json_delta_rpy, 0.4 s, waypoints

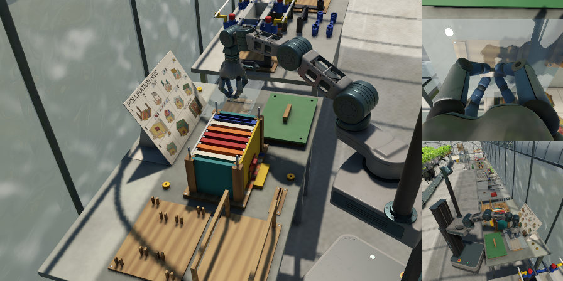R 755 -23 92, 1 0 -100, 33 94 0, 20, tips 0 -20 156, 20 0 157, 0 20 157, -20 0 157. Base. Camera -287 1087 1061, 58 -53 -62, -71 -70 -7

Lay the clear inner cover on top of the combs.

{"arm": {"position": {"x": -49.6, "y": 22.0, "z": 132.6}, "rotation": {"roll": -0.1, "pitch": 0.5, "yaw": 5.2}, "grip": 0.03, "thumb": {"thumb_x": 0.0, "thumb_y": 24.9, "thumb_z": -15.8}, "index": {"index_x": -39.5, "index_y": 0.0, "index_z": -30.7}, "middle": {"middle_x": 0.0, "middle_y": -38.7, "middle_z": -29.8}, "ring": {"ring_x": 39.6, "ring_y": 0.0, "ring_z": -30.7}}}
